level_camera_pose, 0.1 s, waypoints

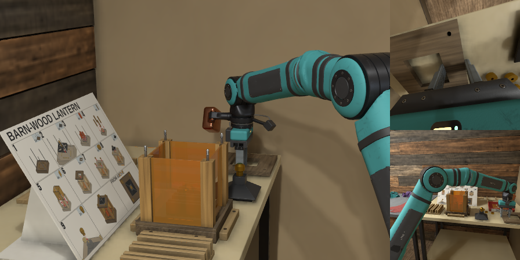R 128 499 1538, 0 100 0, -26 0 -97, 45. Camera 518, 0 24 97, 100 2 0
R532625635500600500474500403045

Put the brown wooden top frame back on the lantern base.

R528608625500600501475501403030
